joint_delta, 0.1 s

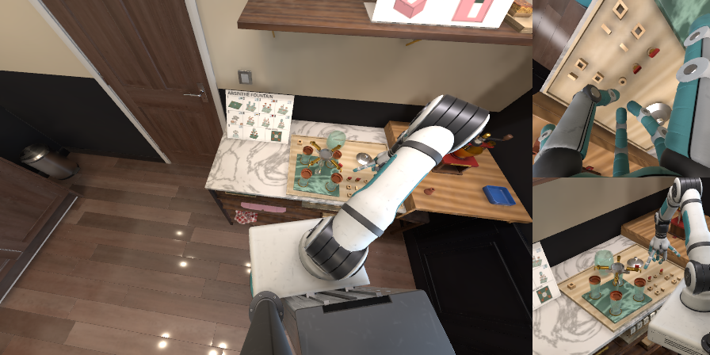R joints 52 51 88 1 42 -26, 430 -466 991, 0 1 -100, 90 -44 0, 19, tips 0 -18 146, 113 -37 129, 10 14 146, -10 14 147, -113 -36 129. Torso joints 862. Base. Camera 8 175 1792, 50 -6 -86, -13 -99 0

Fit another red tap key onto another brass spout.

R522569419495509428501t500500500i500500500m500500500r500500500l501500501 B500500500
